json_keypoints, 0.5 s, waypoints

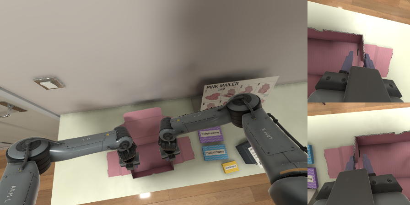R 219 -106 68, -31 -6 -95, -8 100 -3, 26. L 220 109 68, -31 6 -95, 8 100 4, 34. Base. Head -12 68. Camera 216 -12 927, 37 -8 -92, -21 -98 0
{"right": {"points": [256.1, -99.8, 182.5, 221.3, -129.3, 69.2, 217.5, -83.6, 67.7]}, "left": {"points": [257.4, 101.4, 181.7, 222.3, 135.8, 68.9, 218.2, 81.5, 66.8]}, "base": [0.0, 0.0, 0.000], "head": [-0.208, 1.179]}

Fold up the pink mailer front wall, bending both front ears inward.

{"right": {"points": [256.1, -99.6, 182.5, 222.8, -146.7, 69.7, 216.2, -65.8, 67.1]}, "left": {"points": [257.4, 101.1, 181.8, 223.4, 149.6, 69.4, 217.0, 66.9, 66.3]}}
